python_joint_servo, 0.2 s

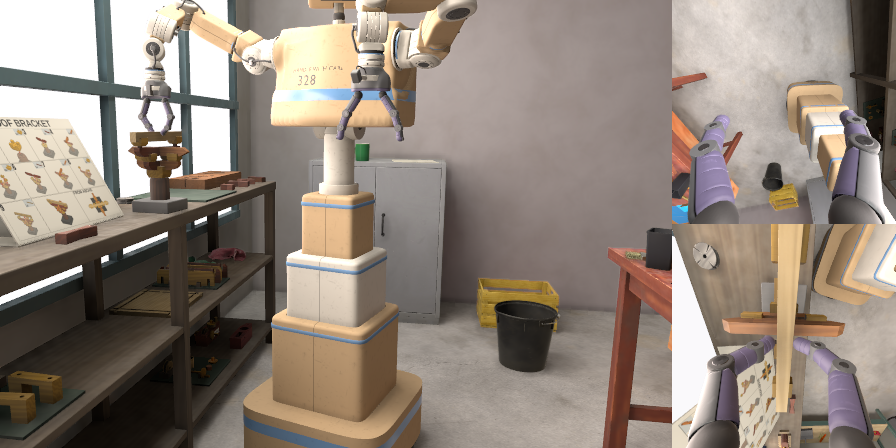R joints -23 124 11 115 -61 21 28, 305 -469 1065, 0 1 -100, -22 97 1, 21, tips 0 -19 145, 0 19 146. L joints 110 34 -106 97 -83 15 -119, 411 273 1066, 0 0 -100, 0 -100 0, 126, tips 0 75 146, 0 -74 147. Torso joints 592. Base. Camera 1616 779 1078, -89 -43 -17, -44 90 1
right.servo_j([-0.404, 2.156, 0.184, 2.012, -1.066, 0.363, 0.487])
right.gripper.move(0.021)
right.move_thumb(0.000, -0.019, 0.145)
right.move_index(0.000, 0.019, 0.146)
left.servo_j([1.919, 0.598, -1.846, 1.687, -1.457, 0.268, -2.074])
left.gripper.move(0.126)
left.move_thumb(0.000, 0.075, 0.146)
left.move_index(0.000, -0.074, 0.147)
torso.move(0.592)
base.move(0.000, 0.000, 0.000)

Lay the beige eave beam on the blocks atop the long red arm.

right.servo_j([-0.368, 2.180, 0.190, 2.014, -1.091, 0.396, 0.492])
right.gripper.move(0.025)
right.move_thumb(0.000, -0.021, 0.146)
right.move_index(0.000, 0.020, 0.146)
